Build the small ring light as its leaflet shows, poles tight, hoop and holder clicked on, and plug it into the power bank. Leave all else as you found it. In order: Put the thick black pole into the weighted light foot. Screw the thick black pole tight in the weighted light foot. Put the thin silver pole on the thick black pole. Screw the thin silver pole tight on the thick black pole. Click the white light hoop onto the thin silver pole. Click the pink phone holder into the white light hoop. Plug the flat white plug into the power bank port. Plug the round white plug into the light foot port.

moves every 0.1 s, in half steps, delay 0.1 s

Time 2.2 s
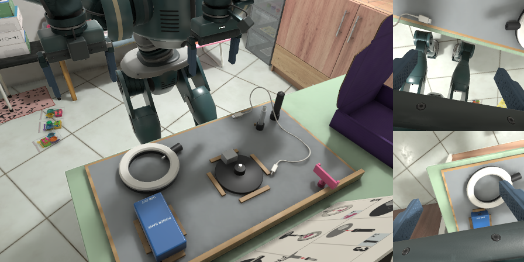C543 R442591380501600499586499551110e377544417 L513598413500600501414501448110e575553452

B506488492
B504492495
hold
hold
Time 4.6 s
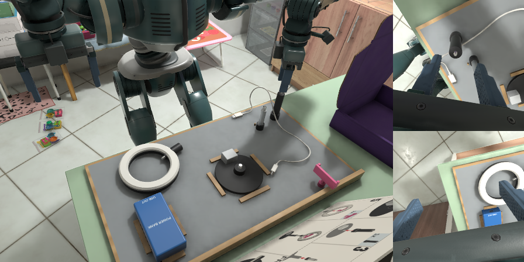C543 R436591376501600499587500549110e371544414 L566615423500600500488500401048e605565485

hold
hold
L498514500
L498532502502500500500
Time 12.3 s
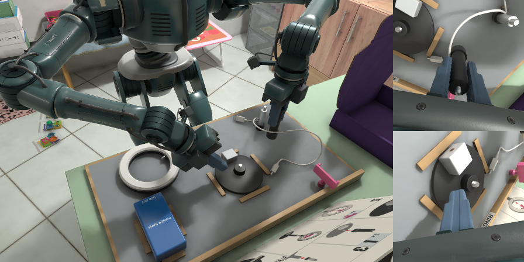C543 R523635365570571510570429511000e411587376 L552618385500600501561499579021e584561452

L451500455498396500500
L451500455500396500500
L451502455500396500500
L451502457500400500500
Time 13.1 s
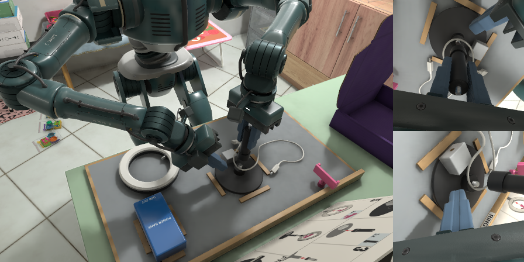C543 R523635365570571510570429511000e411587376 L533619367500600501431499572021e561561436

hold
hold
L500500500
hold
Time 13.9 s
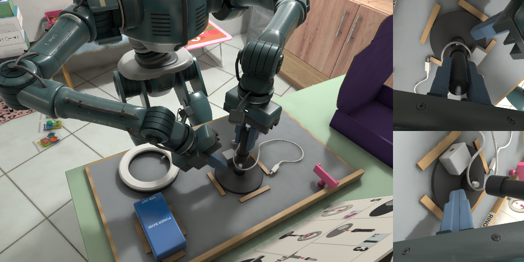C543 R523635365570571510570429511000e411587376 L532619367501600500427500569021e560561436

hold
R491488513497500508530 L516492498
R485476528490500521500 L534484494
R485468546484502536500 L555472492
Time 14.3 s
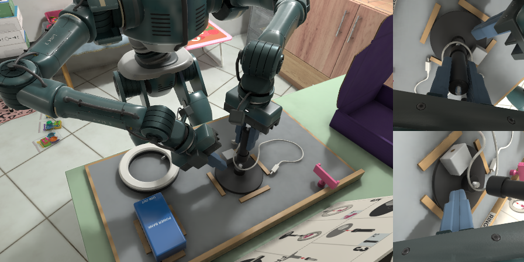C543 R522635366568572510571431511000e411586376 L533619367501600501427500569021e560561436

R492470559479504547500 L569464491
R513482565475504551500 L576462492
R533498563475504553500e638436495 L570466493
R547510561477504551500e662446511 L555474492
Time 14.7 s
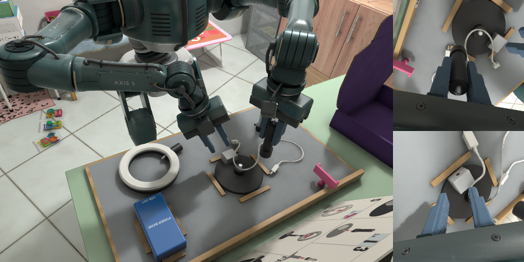C543 R521629378543590497589459518030e423573373 L547612365500600500427500569021e563559438

R552514557481504546500e660464527 L536482496
R543512546486502536500 L516492498
R529508531490502523500
R514504515495500511500
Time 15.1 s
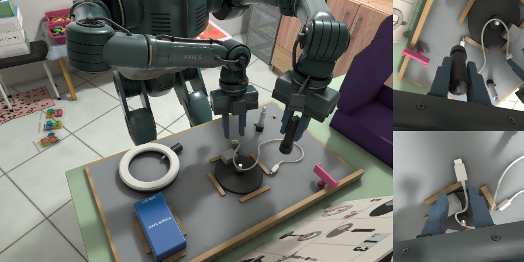C543 R531632390510598482598494519030e455565378 L556607364500600500427500569021e563558438

hold
R500500500500500500500
hold
R500502502
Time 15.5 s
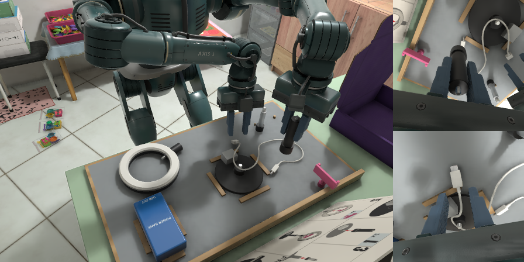C543 R533632392505598480598499519030e460564380 L556608364501600500427500569021e563558438

R500514500
R500526500
R498538502
R498542502
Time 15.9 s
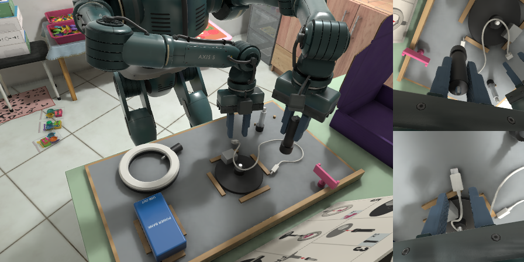C543 R533635392505598480598499519030e460566379 L556608364501600500427500569021e563558438

R498538500
R500526500
R500514500
R500504500
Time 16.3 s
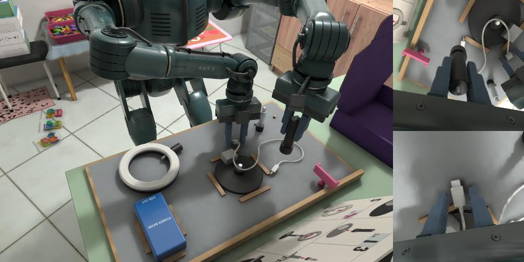C543 R532643392505598480598499519030e461570379 L556608364501600500427500569021e563558438

hold
hold
R500500500502500500470
hold
hold
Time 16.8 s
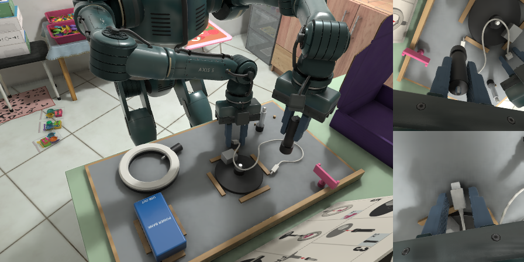C543 R532644392505598481598499519026e461571379 L556608364501600500427500569021e563558438

hold
hold
hold
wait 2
R498478496496486504500
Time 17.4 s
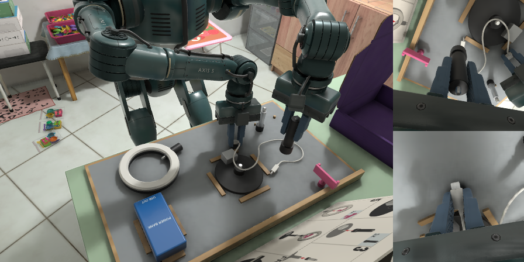C543 R532644392505598481598499519015e461571379 L556608364501600500427500569021e563558438

R495454492495466509500e496468502
R495430488493446513500e490454503
R491414487494432517500e484446504
R480406484492420521500
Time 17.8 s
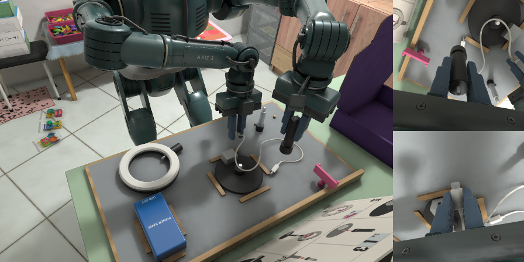C543 R531633390504597478588507547015e460565379 L556608364501600500427500569021e563558438

R468412483491410525500
R448430483489404529500
R432454483489404529500e435470493
R418480485491408529500e423482490
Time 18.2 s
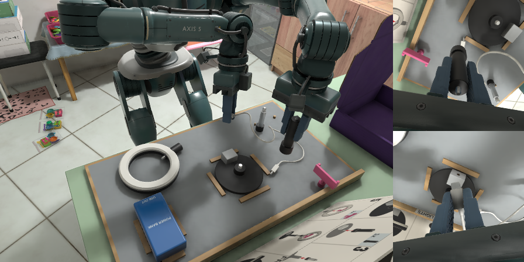C543 R522615387503596472536525590015e452555379 L556608364500600500427500569021e563558438

R416500489493420527500e425494490
R431510491494440521500
R453510495498462514500
R478506498499482508500
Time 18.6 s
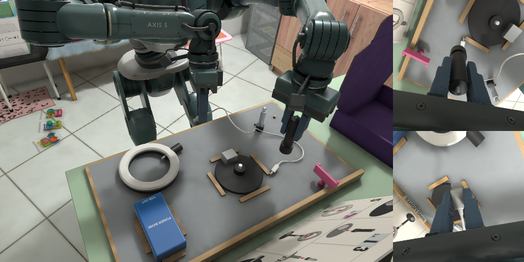C543 R508615385504595468485532594015e435553377 L556607364501600500427500569021e563558438

hold
hold
hold
R484512498500490504500
R467526495501478508500
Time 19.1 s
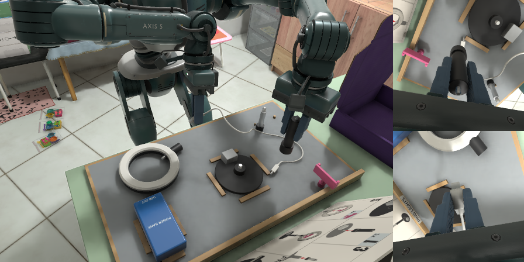C543 R505616384503595468477532592015e433553377 L556608364501600500427500569021e563558438

R445542492503466512500
R430552487506452515500
R421564478506438519500
R428566467508428521500e420534507
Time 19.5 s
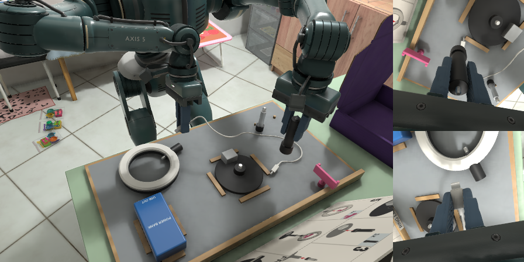C543 R494624382503595470452527583015e422558376 L556608364500600500427500569021e563558438

R464552446509424523500e456522505
R506532425506424521500e500512498
R536516420506434517500e533504492
R548506424505444513500
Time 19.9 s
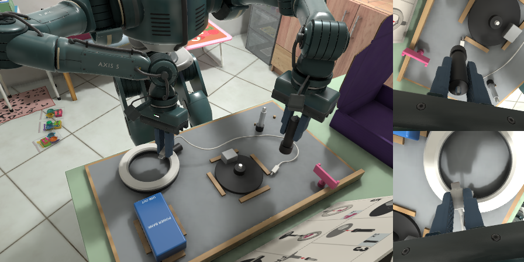C543 R486635371502597477412513546015e413564376 L556608364501600500427500569021e563558438

R553504428503450512500
R549508434503454510500
R534522456503468506500
R516534478500484502500
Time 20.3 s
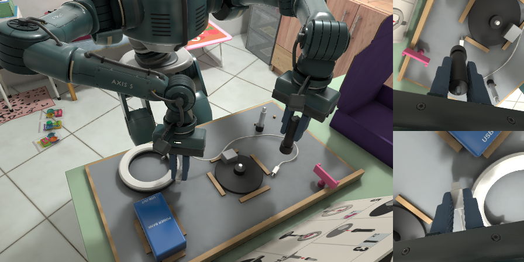C543 R495637357501598480401504514015e424565374 L556608364501600500427500569021e563558438

R505536491500492500500
R502528500
R500516502
hold
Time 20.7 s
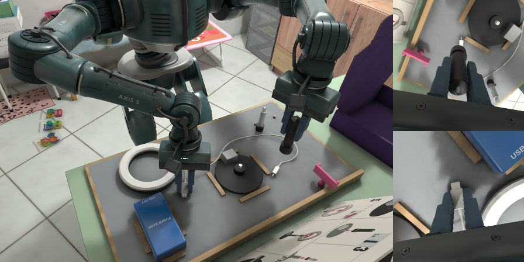C543 R499644352502598482400502502015e426569373 L556608364501600500427500569021e563558438

hold
hold
hold
R500500500500500500513
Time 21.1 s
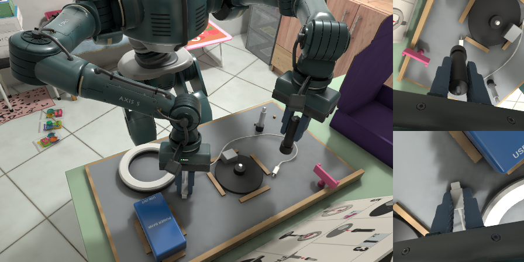C543 R499645352502598482400502502015e427570373 L556608364501600500427500569021e563558438

hold
hold
hold
R500488500
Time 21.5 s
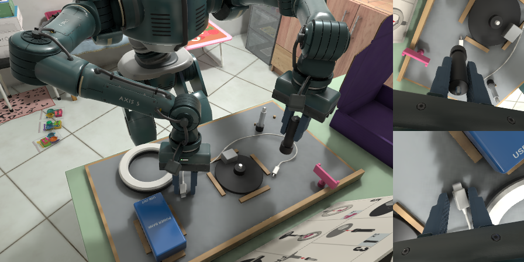C543 R499645352502598482400502502028e427570373 L556608364501600500427500569021e563558438

R500468500e498480502
R500454500e498470504
R500454500e496474504
R500468500e496488502
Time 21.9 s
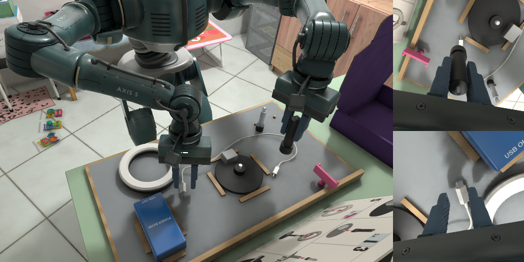C543 R499638352502598481400502502028e426566374 L556608364501600500427500569021e563558438

R500484500
R500496500
hold
hold
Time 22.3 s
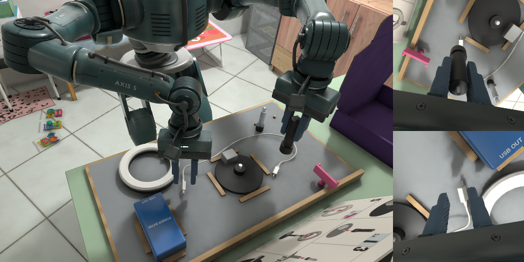C543 R499634352502598482400502502028e425564374 L556608364501600500427500569021e563558438

hold
hold
hold
hold
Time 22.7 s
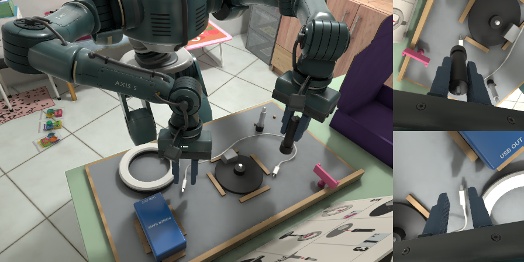C543 R499634352502598482400502502028e425565374 L556608364501600500427500569021e563558438

hold
hold
hold
hold
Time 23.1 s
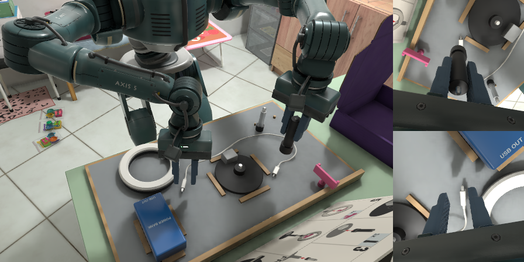C543 R499634352502598482400502502028e425565374 L556608364501600500427500569021e563558438

hold
hold
R512502503507490493472 L486506501
R527506507516480484500 L466516504500498502500
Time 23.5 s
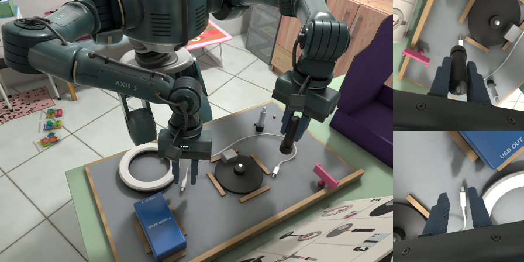C543 R499634352502598482400502501028e425565374 L555608364501600500427500569021e563558438

R537508512526470477500 L444526504
R544508515529464471500 L430534505
R546506515527462467500 L424536508500498502500
R546506515524462465500 L429534510
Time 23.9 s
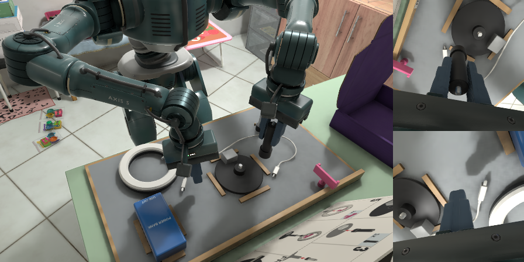C543 R508636355522597503405522480000e424571373 L543614365500600500427500568021e562559437

R548504517524462461500 L445526508
R548504517522464459500 L466518504498500500500
R546502515520466460500e516546500 L484508502
R544502515518468458500 L496502500
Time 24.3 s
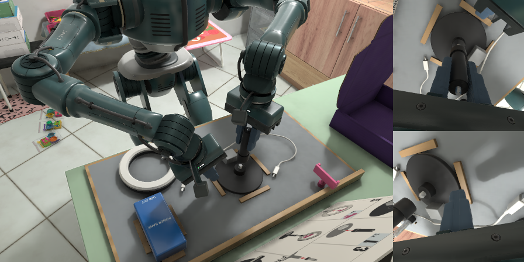C543 R517636358542587525421549464000e424581373 L533619366499600500426500567021e560561436

R535500510512474464500
R525500507509482473500
R513500505504490485500
hold
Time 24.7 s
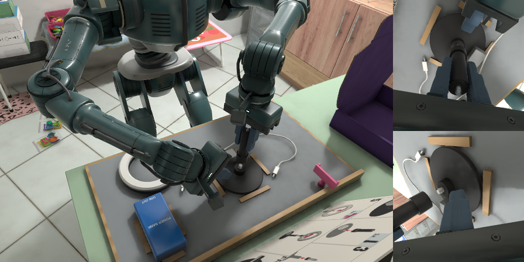C543 R525636360557570544446572457000e428590374 L532619366499600500426500567021e560561436

hold
hold
R502510498 L500514500
R502520498 L502528498
R498524500500500502500 L502530498
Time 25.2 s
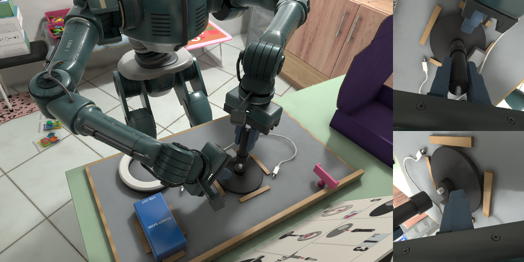C543 R525637360557569545446572456000e429592374 L532620366499600500426500567021e560562436

R494522503500500504500 L500524500
R494518503 L500518500
R492520503500500504500 L502514500500504500500
R492522503 L500510500500528500500
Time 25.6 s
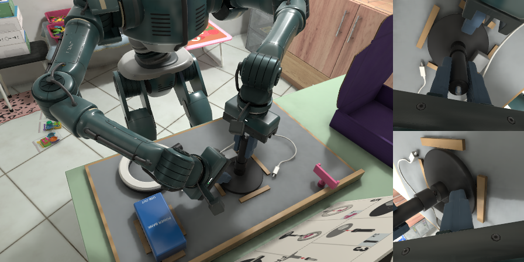C543 R525640360556570544446572456000e430593374 L532625366499600499426500567021e561564436

L500504500500556500500
L502504500500582500500
L502504500500602500500
L502504500500610500500
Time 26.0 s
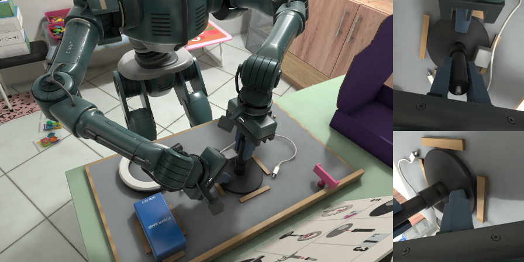C543 R525640360557569544446572456000e429594374 L532626366499600500448500585021e561566435

L502504500500612498500
L502504498500614498500
L502504498500612498500
L502504498500612498500
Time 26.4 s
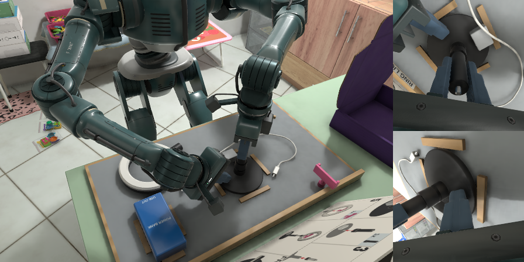C543 R525640360557569544446572456000e429594374 L532626367499600501536499593021e561567435

L502504498500612498500
L502504496498610498500
L502504496498614498500
L502504496498614498500
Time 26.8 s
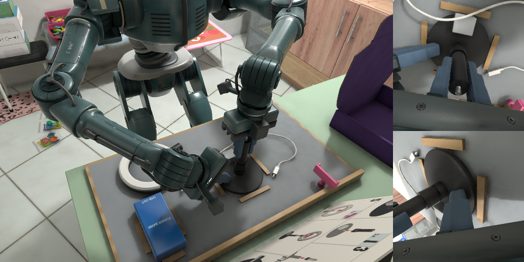C543 R525640360557569544446572456000e429594374 L532626367500600502593500537021e561569435

L502504496498614498500
L500504496498612498500
L499504494498612498500
L500504496498612500500
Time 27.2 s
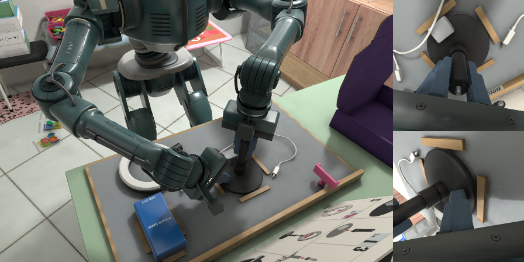C543 R525640360557569544446572456000e429594374 L533626367501600502590500456021e561570435

L500504496496612500500
L498504496498614500500
L498504496498612500500
L498504496498612500500
